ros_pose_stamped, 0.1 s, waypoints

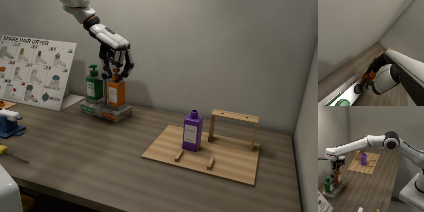R 711 317 1002, 0 0 -100, 61 -79 0, 26, tips 20 42 177, 33 89 178, 8 89 178, -14 60 80, -31 59 72. Base. Camera 61 -552 1306, 67 65 -37, 71 -71 4
pose: {position: {x: 0.7109, y: 0.3166, z: 1.0018}, orientation: {x: -0.947, y: -0.321, z: 0.000, w: 0.000}}
gripper: {position: 0.0261}
thumb: {thumb_x: 0.0199, thumb_y: 0.0419, thumb_z: 0.1767}
index: {index_x: 0.0328, index_y: 0.0894, index_z: 0.1779}
middle: {middle_x: 0.0084, middle_y: 0.0893, middle_z: 0.1779}
ring: {ring_x: -0.0140, ring_y: 0.0599, ring_z: 0.0797}
little: {little_x: -0.0313, little_y: 0.0592, little_z: 0.0720}
base: {forward: 0.0000, left: 0.0000, turn_left: 0.000}

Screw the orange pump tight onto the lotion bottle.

pose: {position: {x: 0.7099, y: 0.3154, z: 1.0076}, orientation: {x: -0.847, y: -0.532, z: -0.003, w: 0.000}}
gripper: {position: 0.0323}
thumb: {thumb_x: 0.0200, thumb_y: 0.0381, thumb_z: 0.1768}
index: {index_x: 0.0331, index_y: 0.0928, index_z: 0.1778}
middle: {middle_x: 0.0084, middle_y: 0.0928, middle_z: 0.1782}
ring: {ring_x: -0.0142, ring_y: 0.0595, ring_z: 0.0795}
little: {little_x: -0.0303, little_y: 0.0592, little_z: 0.0728}
base: {forward: 0.0000, left: 0.0001, turn_left: 0.000}
